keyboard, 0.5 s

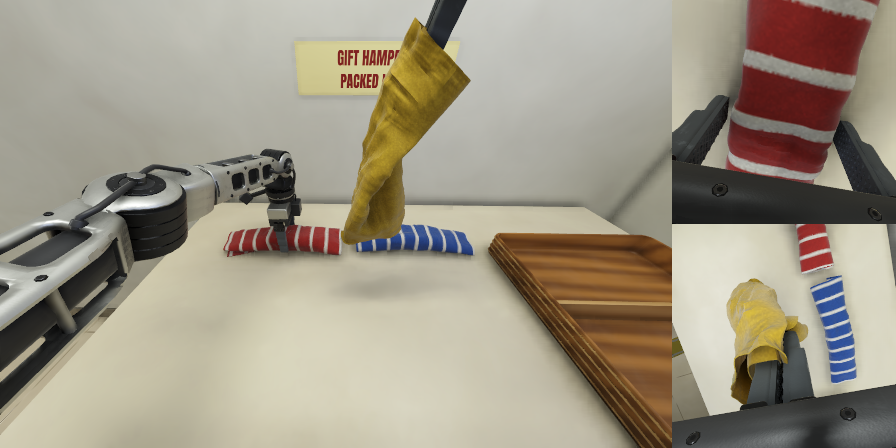R 97 3 312, -25 95 18, 7 -17 98, 2. L -135 393 491, 0 100 0, 3 0 100, 90. Base. Head 0 36. Camera 423, 0 58 81, 100 0 0

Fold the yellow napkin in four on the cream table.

R> x2 L> r57 s8 l2 x3
